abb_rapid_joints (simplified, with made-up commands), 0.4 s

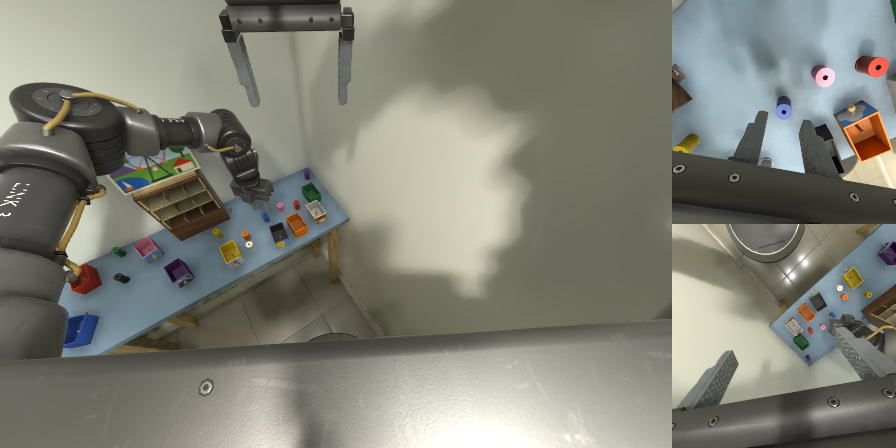R joints 157 -9 -131 89 -29 66 -158, 440 29 514, 0 0 -100, 0 100 0, 110. L joints 92 19 -122 76 -60 9 -47, 592 219 75, 0 0 -100, -27 -96 0, 36. Torso joints 736. Base. Camera 121 -4 671, 55 -3 -84, -6 -100 0
T_ROB_R: MoveAbsJ [157.3,-9.4,-131.1,89.1,-28.5,66.3,-157.8], v10, fine, tool0;
T_ROB_R: g_MoveTo 110.0;
T_ROB_L: MoveAbsJ [91.9,19.3,-121.7,76.1,-60.0,9.1,-46.9], v10, fine, tool0;
T_ROB_L: g_MoveTo 36.3;
Set_torso [736.2];
Set_base [0.0,0.0,0.0];

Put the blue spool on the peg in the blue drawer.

T_ROB_L: MoveAbsJ [91.9,19.4,-121.7,76.4,-60.0,8.9,-46.7], v10, fine, tool0;
T_ROB_L: g_MoveTo 33.3;
